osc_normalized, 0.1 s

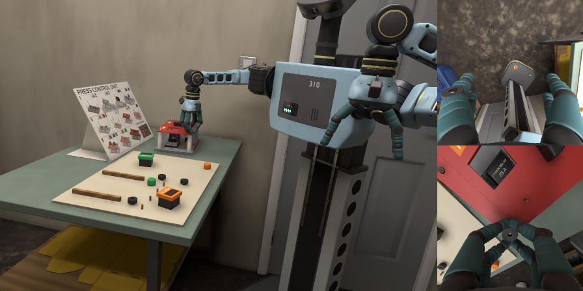R 189 -514 912, 0 1 -100, -100 -9 0, 0, tips 19 -6 131, 19 5 131, -19 6 131, -19 -4 131. L 301 300 1092, 0 0 -100, 48 -88 0, 112, tips 19 66 131, 19 -66 131, -19 -66 131, -19 66 131. Base. Camera 894 606 1237, -59 -76 -28, -80 59 9

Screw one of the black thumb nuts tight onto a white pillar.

[0.001, -0.001, 0.002, 0.000, 0.000, -0.346, 1.00, 0.000, 0.000, 0.000, 0.000, 0.000, 0.000, 0.000, 0.000, 0.000, 0.000, 0.000, 0.000, 0.000, 0.000, 0.000, 0.000, 0.000, 0.000, -1.00, 0.000, 0.000, 0.000, 0.000, 0.000, 0.000, 0.000, 0.000, 0.000, 0.000, 0.000, 0.000, 0.000, 0.000, 0.000]
